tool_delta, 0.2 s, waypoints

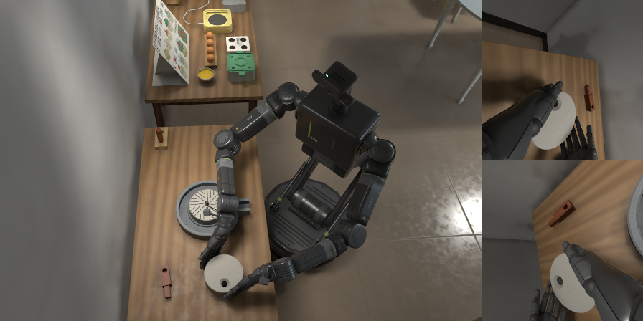R -40 1440 555, 30 17 -94, -65 75 -7, 29, tips 56 104 74, 27 144 97, 4 153 103, -15 150 91, -38 129 77. L -12 1439 528, -83 16 53, 24 -76 61, 30, tips 55 -104 74, 27 -143 97, 4 -154 101, -17 -151 89, -40 -128 78. Base. Camera 1549, 2 81 58, 100 -2 0

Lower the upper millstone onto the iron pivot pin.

R492482520513505504499t500500500i500500500m498499501r491481519l495476522 L494514526486505496497t500501500i500500500m498508508r493524523l496522520 B500500501
